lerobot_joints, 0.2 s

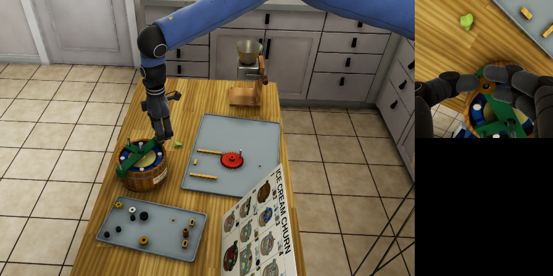R joints 96 30 -113 74 -71 10 8, 921 -254 113, 0 1 -100, -60 80 1, 10, tips 0 -18 158, 15 9 159, -15 21 161. Torso joints 872. Base. Camera 581 627 947, 14 -73 -67, -98 -20 1
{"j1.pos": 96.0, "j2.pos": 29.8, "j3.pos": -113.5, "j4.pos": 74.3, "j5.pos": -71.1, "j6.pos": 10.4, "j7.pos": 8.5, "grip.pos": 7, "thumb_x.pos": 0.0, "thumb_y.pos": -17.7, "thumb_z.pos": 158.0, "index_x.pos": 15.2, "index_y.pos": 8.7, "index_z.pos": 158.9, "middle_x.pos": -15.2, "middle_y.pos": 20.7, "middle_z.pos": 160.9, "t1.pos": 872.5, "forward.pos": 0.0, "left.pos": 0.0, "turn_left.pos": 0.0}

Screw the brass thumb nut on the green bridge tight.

{"j1.pos": 96.0, "j2.pos": 29.7, "j3.pos": -113.4, "j4.pos": 74.3, "j5.pos": -71.2, "j6.pos": 10.3, "j7.pos": 8.8, "grip.pos": 9, "thumb_x.pos": 0.0, "thumb_y.pos": -20.7, "thumb_z.pos": 158.0, "index_x.pos": 15.2, "index_y.pos": 11.7, "index_z.pos": 158.8, "middle_x.pos": -15.2, "middle_y.pos": 22.7, "middle_z.pos": 160.9, "t1.pos": 872.5, "forward.pos": 0.0, "left.pos": 0.0, "turn_left.pos": 0.0}
